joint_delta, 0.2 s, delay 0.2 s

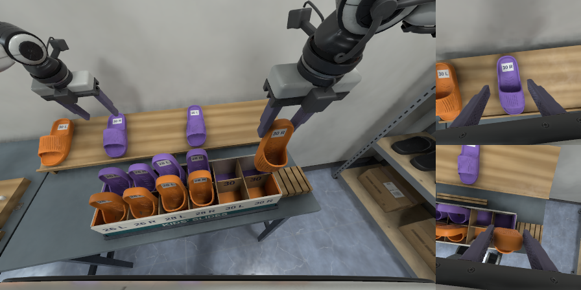R joints 125 41 -106 119 -76 79 -115, 423 -141 283, 25 4 -97, 17 -99 0, 64. L joints 99 60 -98 85 83 -74 39, 588 409 196, 34 6 -94, 21 -98 1, 83. Torso joints 389. Base. Head 0 50. Camera 147 0 553, 64 0 -77, 0 -100 0

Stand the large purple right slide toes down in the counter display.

R503493510556495491560499 L500500500501499500501500 B500500500 E500500
